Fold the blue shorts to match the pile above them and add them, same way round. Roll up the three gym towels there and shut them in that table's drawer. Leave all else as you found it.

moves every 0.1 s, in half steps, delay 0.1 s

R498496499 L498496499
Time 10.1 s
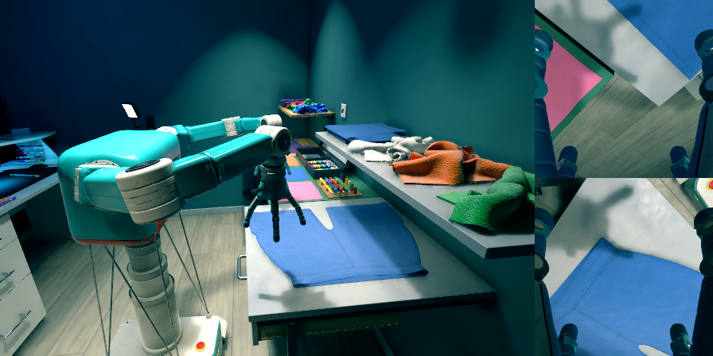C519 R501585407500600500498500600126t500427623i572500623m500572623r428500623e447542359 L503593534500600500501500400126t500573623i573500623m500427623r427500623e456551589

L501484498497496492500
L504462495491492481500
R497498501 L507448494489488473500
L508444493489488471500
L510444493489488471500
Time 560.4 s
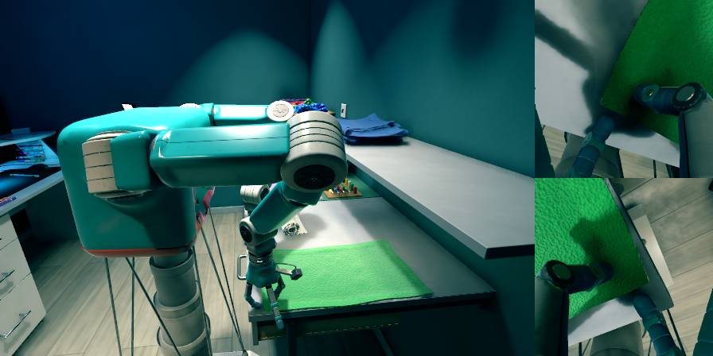C519 R494632390505600500407505465027t500480623i596500609m500520623r404500609e514525348 L490632443506600500596495474027t500520623i595500610m500480623r404500609e510531493

Rt500503501m500495500 Lt500496501m500505500
Rt500504501 Lt500495500
Rt500504500m500495500 L497500501t500495500m500505500
Rt500505500m500495500 Lt500494500m500505500
Rt500505500m500495500 Lt500495500m500505500
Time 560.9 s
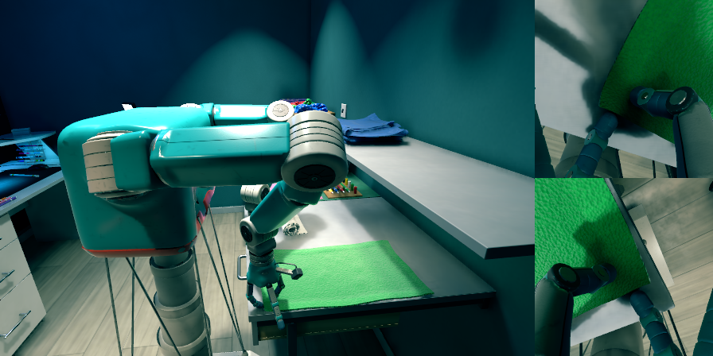C519 R494632390505600500407505465020t500483623i596500609m500516623r404500609e514525348 L490632443506600500596494474018t500515623i595500610m500484623r404500609e510531493

Rt500505500m500495500 L497502501t500494500m500505500
R496502498t500500499m500494500 Lt500501500m500506500
Rm500493499 Lm500506500
Rt500499500m500492499 Lm500506499
Rm500493499 L497500501t500501500m500507499
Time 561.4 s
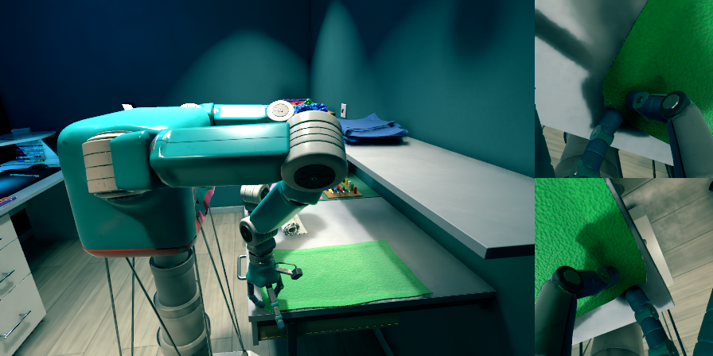C519 R494632390505600500407505465012t500486623i596500609m500511624r404500609e514525348 L490632443506600500596494474008t500512623i595500610m500490624r404500609e510531493

Rt500499500m500492500 Lm500508501
Rm500491501 L497502501
R500504500t500501500m500491500 Lt500499500m500507500
R502504501t500513494i499500501m500482486r501500501 Lt500487494i499500500m500517487r502500502
Rt500524486i497500503m500470469r504500503 L503502499t500476485i497500502m500531471r505500504
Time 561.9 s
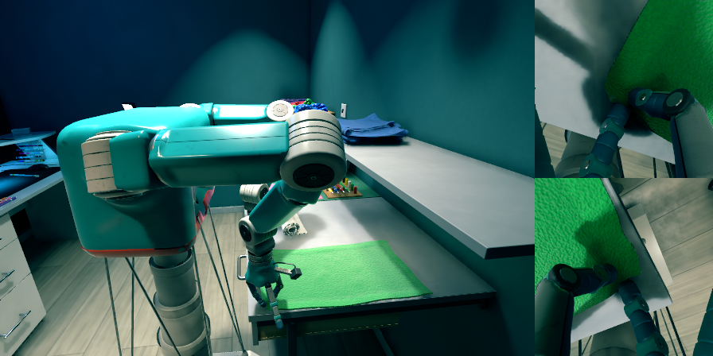C519 R493632390505600500407505465006t500483623i596500609m500503626r404500609e514524348 L490632443506600500596494474003t500515624i595500610m500499625r404500609e510531493

R500502500t500528479i494500505m500466458r506500505 Lt500469477i495500504m500538457
R498498499t500525482i494500505m500470466r505500504 Lt500472478i495500504m500539459r505500504
Ri494500504m500471469r505500504 Li497500502r505500504
R500502500t500525481i495500504r505500504 Li498500502r505500504
Ri495500503m500471468r506500504 L497502501r506500504
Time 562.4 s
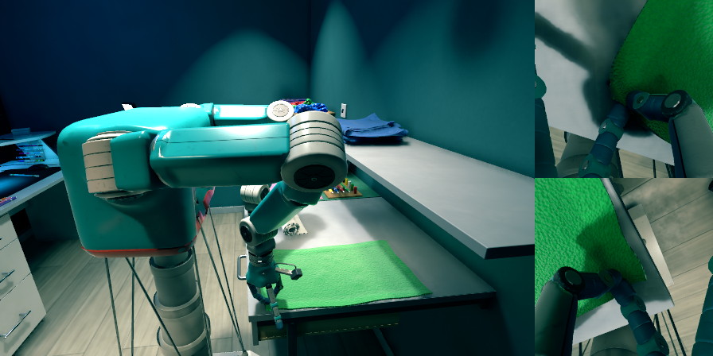C519 R494632390505600500407505465000t500489622i589500614m500495619r410500614e514525348 L490632443506600500596495474000t500512623i587500616m500499624r410500614e510531493

Rt500501502i509500493m500503505r492500494 Li499500500r506500504
Lr505500503
Rt500502501 Li497500502r505500503
Rt500506499 Li495500503
Rt500507499 Lr503500502
